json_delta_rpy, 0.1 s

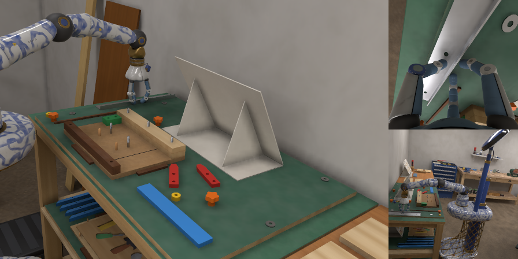R 685 134 36, 1 -1 -100, -3 -100 1, 28, tips 0 -22 147, 19 11 146, -19 11 146. Base. Camera -131 -1228 593, 59 70 -39, 78 -62 8

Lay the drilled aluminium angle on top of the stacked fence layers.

{}
